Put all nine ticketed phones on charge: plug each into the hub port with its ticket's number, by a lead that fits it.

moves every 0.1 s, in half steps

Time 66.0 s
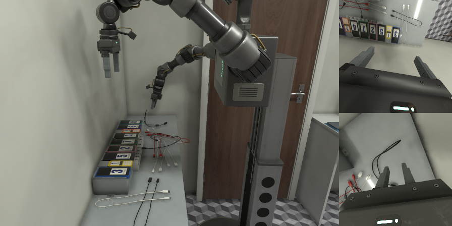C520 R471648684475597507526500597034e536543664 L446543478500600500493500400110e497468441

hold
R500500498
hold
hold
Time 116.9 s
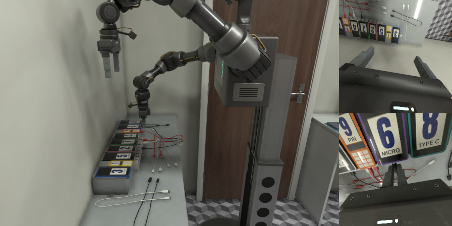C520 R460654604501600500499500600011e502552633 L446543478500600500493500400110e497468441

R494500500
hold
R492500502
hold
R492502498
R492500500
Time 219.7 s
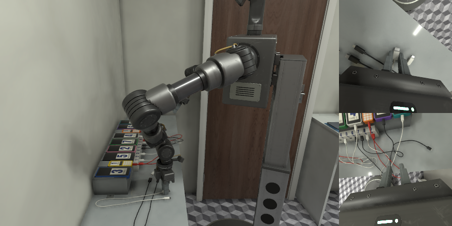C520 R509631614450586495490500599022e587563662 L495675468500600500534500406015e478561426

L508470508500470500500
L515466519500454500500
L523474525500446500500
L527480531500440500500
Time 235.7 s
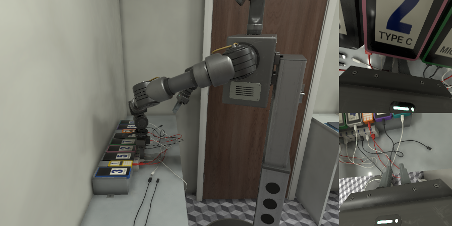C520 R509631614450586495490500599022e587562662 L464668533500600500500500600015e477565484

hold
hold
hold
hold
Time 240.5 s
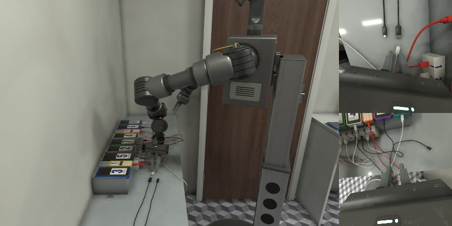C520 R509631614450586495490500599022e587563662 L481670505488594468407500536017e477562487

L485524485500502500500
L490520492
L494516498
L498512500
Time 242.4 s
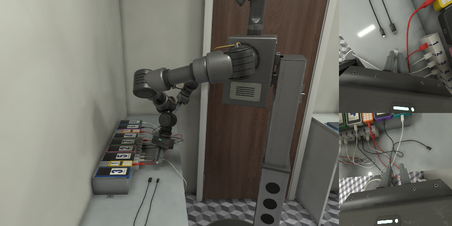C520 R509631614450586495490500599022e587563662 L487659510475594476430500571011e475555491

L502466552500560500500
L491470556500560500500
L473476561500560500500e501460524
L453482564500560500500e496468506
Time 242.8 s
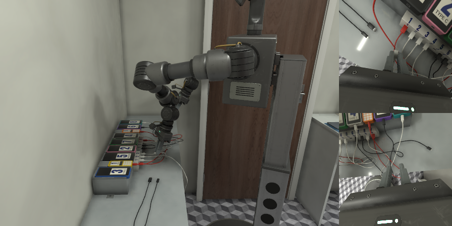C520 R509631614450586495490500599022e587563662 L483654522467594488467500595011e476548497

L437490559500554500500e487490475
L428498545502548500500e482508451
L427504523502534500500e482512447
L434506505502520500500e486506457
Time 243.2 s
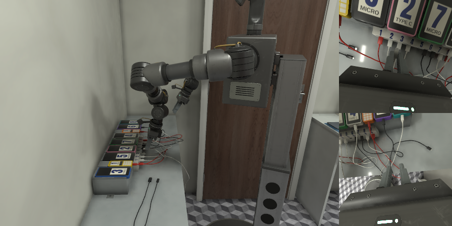C520 R509631614450586495490500599022e587562662 L468653530466594499497500600011e473548490

L450504500500510500500e491502474
L468500499500504500500e495496486
L484500499
L494500500
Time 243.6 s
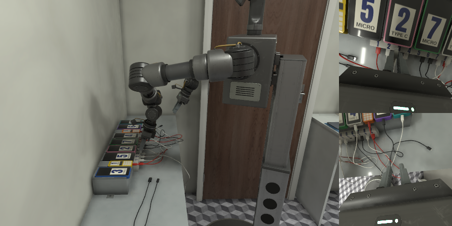C520 R509631614450586495490500599022e587563662 L462654530466594500500500600011e472548486

hold
hold
hold
hold
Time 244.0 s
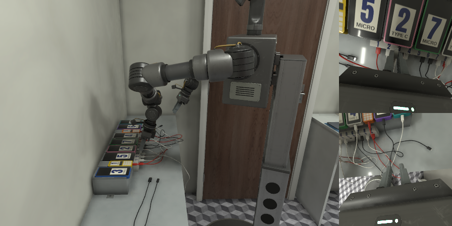C520 R509631614450586495490500599022e587563662 L462654530466594500500500600011e472548486

hold
hold
hold
hold
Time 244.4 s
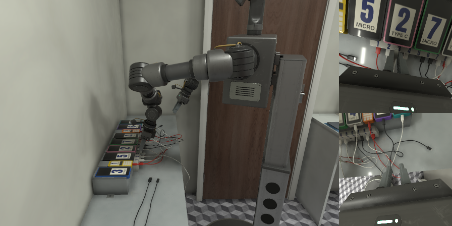C520 R509631614450586495490500599022e587563662 L462654530466594500500500600011e472548486

hold
hold
L496500498
L494500498
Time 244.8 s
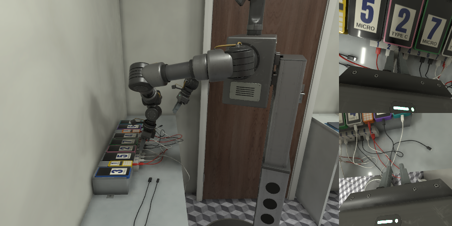C520 R509631614450586495490500599022e587563662 L462654530466594500500500600011e472548486

L492500498
L490500500
L488500499
L486500499
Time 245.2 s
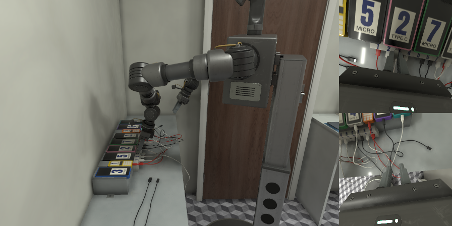C520 R509631614450586495490500599022e587563662 L460654530466594500500500600011e472548486

L484500499
L480500499
L476500499
L472500499
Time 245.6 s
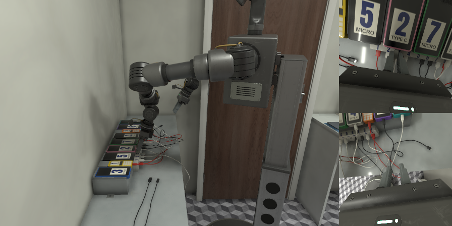C520 R510631614450586495490500599022e587563662 L460653530468595500500500600011e472548485

L472500499
L478500499
L488500499
L496500498
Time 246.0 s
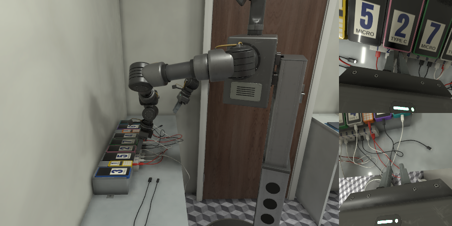C520 R509631614450586495490500599022e587563662 L459654530467594500500500600011e472548485

L498500498
hold
hold
hold
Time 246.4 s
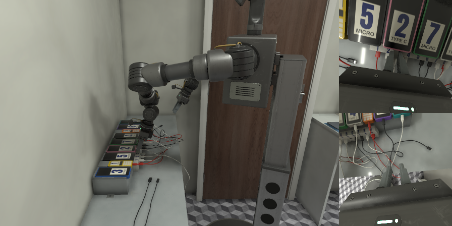C520 R509631614450586495490500599022e587563662 L459654530466594500500500600011e472548485

L498500500
hold
hold
hold
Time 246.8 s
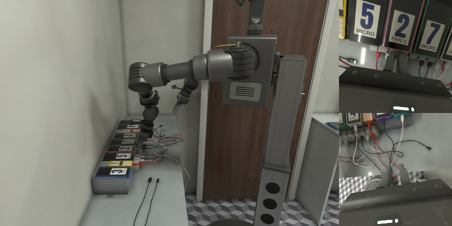C520 R509631614450586495490500599022e587563662 L459654530466594500500500600011e472548485

hold
hold
L498500500500500500511
hold
hold
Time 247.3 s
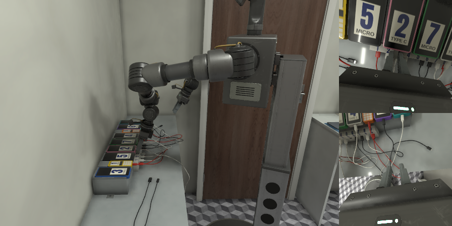C520 R509631614450586495490500599022e587563662 L459654530466594500500500600020e472548485

hold
L502498500
L510480500500504500500
L522456499500508502500
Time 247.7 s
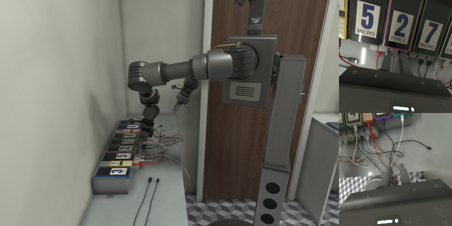C520 R509631614450586495490500599022e587563662 L460651530466594500502500600022e471547485

L533446487500524504500
L539454470500544504500
L537472446502556504500
L533490425502560504500e482502373
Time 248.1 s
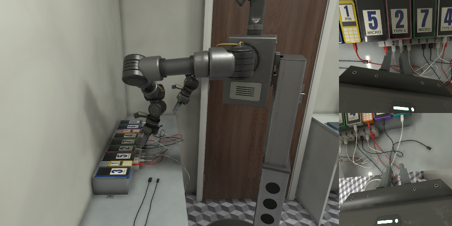C520 R509631614450586495490500599022e587563662 L468643522465593512533500594022e468539475

L532502415504560504500e493524342
L530504411504560504500e510532322
L532502411504562504500e528526317
L534504413504562504500e549530310
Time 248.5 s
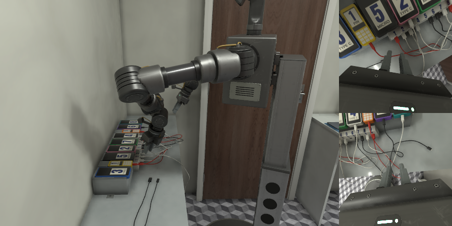C520 R509631614450586495490500599022e587563662 L475643504471591529571500571022e469544440

L534502413506560504500e566522321
L534504413506560504500
L532512421506562502500
L527526435506562502500
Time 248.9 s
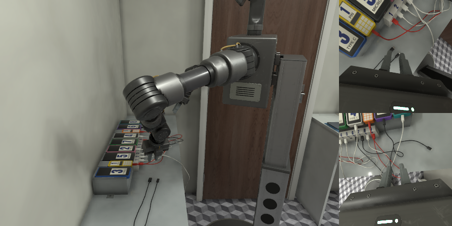C520 R509631614450586495490500599022e587563662 L481645486485589542594500534022e483546408

L520544457506560502500
L515560477506556500500e519532487
L510566490506550500500e502534510
L506562496504542500500e491532526
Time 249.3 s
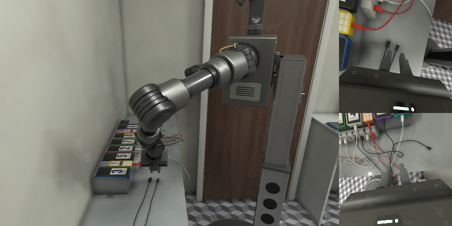C520 R509631614450586495490500599022e587562662 L484657482502587549600500496022e487551403

L504550500502532500500e487526529
L504538500502524500500e489520526
L504522500502514500500
L502508500
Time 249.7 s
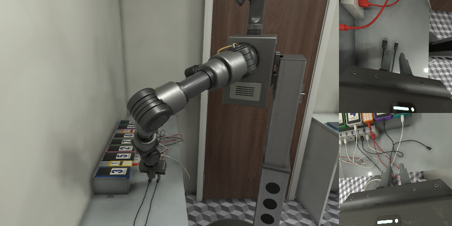C520 R509631614450586495490500599022e587562662 L485664482509586549598500481022e485555408

hold
hold
L503514516500498500500
L505530532500496500500
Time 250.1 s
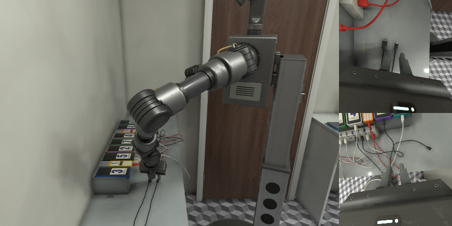C520 R509631614450586495490500599022e587562662 L485666484509586550598500482022e485556409

L506536536498496500500
L505532528
L505526516500498500500
L502520506
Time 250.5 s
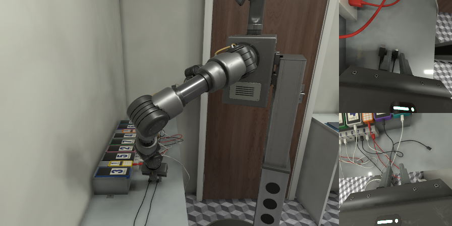C520 R509631614450586495490500599022e587562662 L486673489508587549599500484022e483563415

hold
L500504500
hold
hold
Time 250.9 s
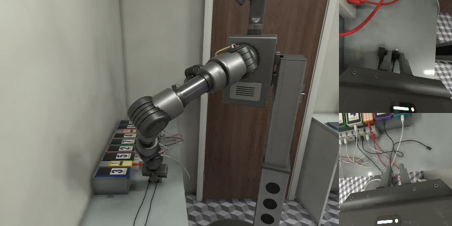C520 R509631614450586495490500599022e587562662 L486673489508587549599500484022e484564416

L500502500500500500478
hold
hold
hold
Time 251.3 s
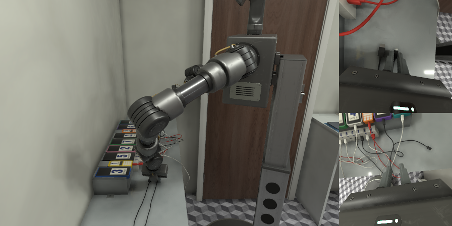C520 R509631614450586495490500599022e587562662 L486673489508587549599500484011e484564416

hold
hold
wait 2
L500478502500492500500
L500454506500482500500
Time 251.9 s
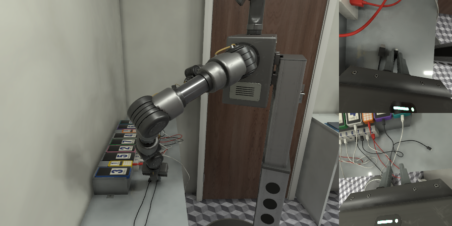C520 R509631614450586495490500599022e587562662 L486670489506587550599500488011e484563415

L500442510500468500500
L501446512500454500500
L499448516500446500500
L499454518500444500500e502496494
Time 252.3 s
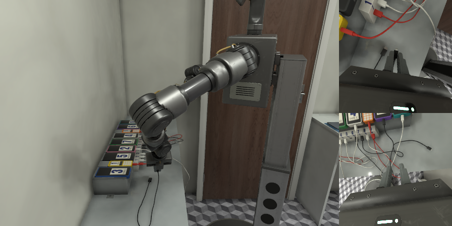C520 R509631614450586495490500599022e587562662 L486659492489587549598500522011e486559409

L495464524498444500500
L491476532496444500500
L488482536496442498500
L490488534496442496500
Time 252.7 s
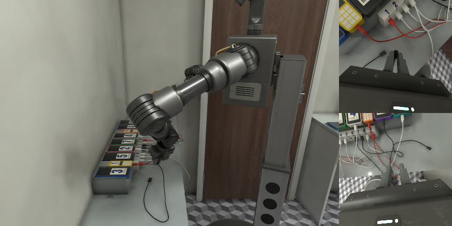C520 R509631614450586495490500599022e587563662 L484654498472588538580500560011e483561415

L490488534496442496500
L490488534496444498500
L487490531496444498500
L483492531496444498500
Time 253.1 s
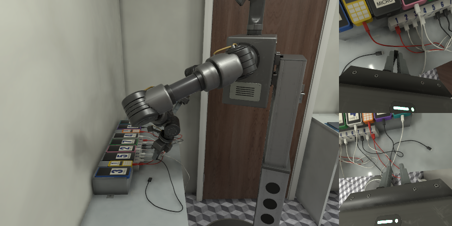C520 R509631614450586495490500599022e587562662 L482652505461589523550499586011e476564435

L473496527498444502500
L461498524500444506500e486500626
L453504516500446508500e491486614
L450508510500452508500e491472600
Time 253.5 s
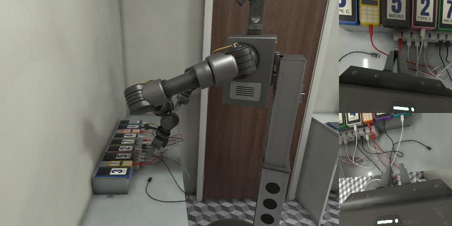C520 R509631614450586495490500599022e587562662 L474652510452587507514500599011e472563460

L446510504500464506500e491468562
L444508499500478502500e493476518
L454504496500490500500e494484492
L466502494e497492486
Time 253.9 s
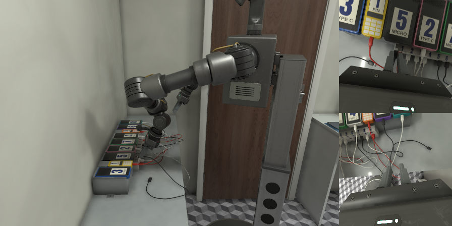C520 R509631614450586495490500599022e587563662 L463653510450586500500500600011e471558467

L482500497
hold
hold
hold
